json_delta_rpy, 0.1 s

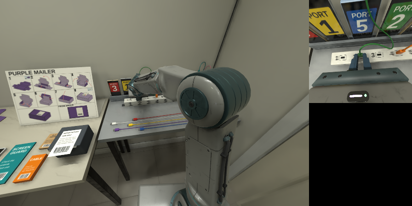R 591 233 63, 64 9 -76, 13 -99 -1, 14. Head -2 38. Camera 10 147 464, 79 -3 -61, -3 -100 0

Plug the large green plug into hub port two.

{"arm": {"position": {"x": 0.1, "y": -0.1, "z": 0.0}, "rotation": {"roll": 0.0, "pitch": 0.3, "yaw": -0.1}, "grip": 0.28}}
